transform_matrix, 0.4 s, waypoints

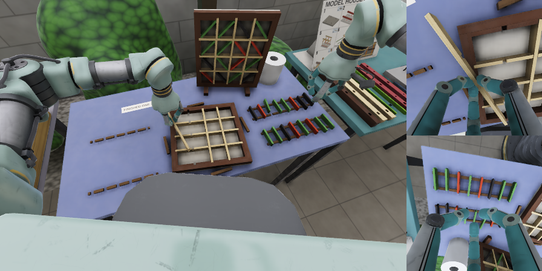R 553 -348 178, 0 0 -100, 0 100 0, 20, tips 0 -18 147, 16 9 146, -16 9 146. L 496 154 67, 1 -2 -100, 52 -85 2, 1, tips 0 12 146, 5 -5 145, -5 -5 146. Base. Camera 96 4 599, 54 4 -84, 7 -100 0
right matrix: -1.000 0.000 -0.002 0.553 0.000 1.000 0.001 -0.348 0.002 0.001 -1.000 0.178; gripper: 0.020; thumb: 0.000 -0.018 0.147; index: 0.016 0.009 0.146; middle: -0.016 0.009 0.146
left matrix: 0.853 0.523 0.008 0.496 0.523 -0.852 -0.023 0.154 -0.005 0.024 -1.000 0.067; gripper: 0.001; thumb: 0.000 0.012 0.146; index: 0.005 -0.005 0.145; middle: -0.005 -0.005 0.146
base: 0.000 0.000 0.000

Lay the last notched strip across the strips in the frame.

right matrix: -1.000 0.000 -0.003 0.553 0.000 1.000 0.001 -0.348 0.003 0.001 -1.000 0.177; thumb: 0.000 -0.018 0.146
left matrix: 0.979 0.203 -0.003 0.477 0.202 -0.979 -0.034 0.084 -0.009 0.033 -0.999 0.055; gripper: 0.030; thumb: 0.000 -0.015 0.129; index: -0.023 0.014 0.119; middle: 0.024 0.014 0.118
